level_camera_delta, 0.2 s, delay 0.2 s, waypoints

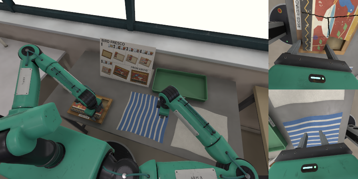R 140 732 308, 1 100 0, -30 0 -96, 41. L -279 801 344, 0 100 1, 42 -1 91, 87. Base. Camera 838, -4 84 55, 100 4 0

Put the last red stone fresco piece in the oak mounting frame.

R499500500500500500501 L500492500500500500499 B500500500
